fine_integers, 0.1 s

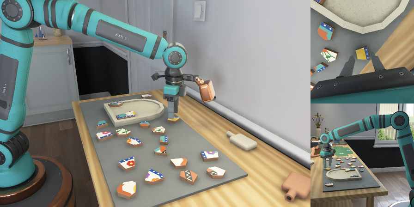R 512 -569 826, 0 1 -100, 94 35 1, 47. Camera -158 -1074 1204, 69 62 -38, 67 -75 0
51202,-56897,82635,-17942,-25781,-139,4735

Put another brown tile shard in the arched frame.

51228,-56906,81269,-17940,-25783,-138,4735
